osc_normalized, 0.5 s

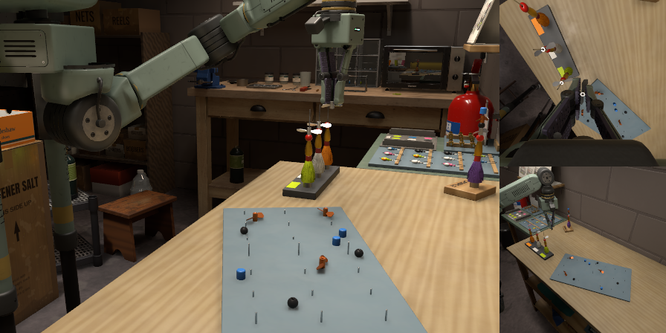R 708 36 209, 0 0 -100, 75 -66 0, 7. Base. Camera 597 -918 310, -5 97 -25, 100 5 0

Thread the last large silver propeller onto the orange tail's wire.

[0.089, 0.515, 0.064, -0.005, -0.005, -0.573, 1.00, 0.000, 0.000, 0.000]
